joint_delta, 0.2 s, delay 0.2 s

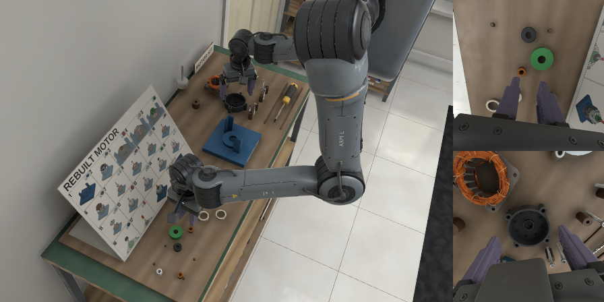R joints -11 1 -14 95 11 -83 50, 350 -172 74, 0 1 -100, -73 -68 -1, 91. L joints -23 -1 22 102 -40 -78 -76, 259 337 69, 0 0 -100, 100 -8 0, 29. Torso joints 651. Base. Camera -37 849 1087, 23 -59 -78, -90 -44 6

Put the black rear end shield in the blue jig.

R501502498500501500501500 L486559478480418547414500 B500500500
